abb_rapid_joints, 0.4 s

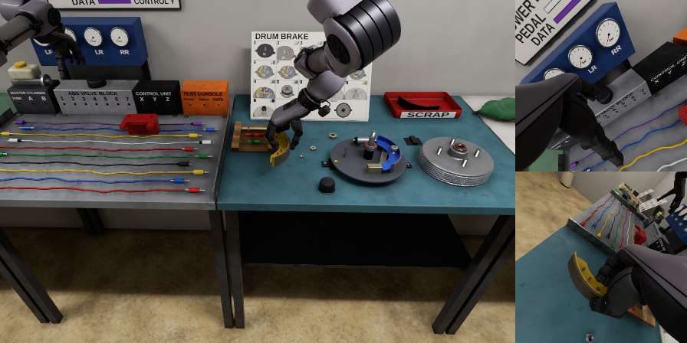R joints -42 38 110 72 -61 -93, 130 -334 78, -1 -1 -100, 4 100 -1, 28, tips 14 25 124, 22 68 125, 5 68 125, -12 42 56, -28 40 51. L joints -28 20 129 9 -63 14, 335 327 220, 0 0 -100, -100 0 0, 96, tips 15 12 123, 26 -105 124, 5 -106 125, -16 -106 122, -40 -102 103. Torso joints 706. Base. Camera -684 -294 635, 78 4 -63, 4 -100 -1
T_ROB_R: MoveAbsJ [-41.6,38.1,109.9,71.8,-61.0,-93.3], vmax, fine, tool0;
T_ROB_R: g_MoveTo 28.1;
T_ROB_R: Set_thumb [14.5,24.7,123.9];
T_ROB_R: Set_index [22.3,67.7,125.1];
T_ROB_R: Set_middle [5.0,68.1,125.1];
T_ROB_R: Set_ring [-11.7,42.5,55.9];
T_ROB_R: Set_little [-27.7,39.8,51.3];
T_ROB_L: MoveAbsJ [-28.2,19.9,128.7,9.4,-62.5,13.9], vmax, fine, tool0;
T_ROB_L: g_MoveTo 96.0;
T_ROB_L: Set_thumb [15.0,12.0,123.1];
T_ROB_L: Set_index [25.9,-105.4,124.4];
T_ROB_L: Set_middle [5.0,-106.2,125.3];
T_ROB_L: Set_ring [-16.1,-106.3,121.7];
T_ROB_L: Set_little [-39.7,-102.0,103.2];
Set_torso [705.8];
Set_base [0.0,0.0,0.0];

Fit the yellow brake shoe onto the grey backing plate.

T_ROB_R: MoveAbsJ [-50.8,40.8,111.9,65.8,-28.1,-56.1], vmax, fine, tool0;
T_ROB_R: g_MoveTo 13.3;
T_ROB_R: Set_thumb [16.6,45.6,118.0];
T_ROB_R: Set_index [21.4,57.0,122.2];
T_ROB_R: Set_middle [5.0,57.4,121.3];
T_ROB_R: Set_ring [-11.6,42.5,55.8];
T_ROB_R: Set_little [-27.5,39.9,51.3];
T_ROB_L: MoveAbsJ [-28.2,19.9,128.7,9.3,-62.5,13.9], vmax, fine, tool0;
Set_base [0.0,-0.2,0.0];
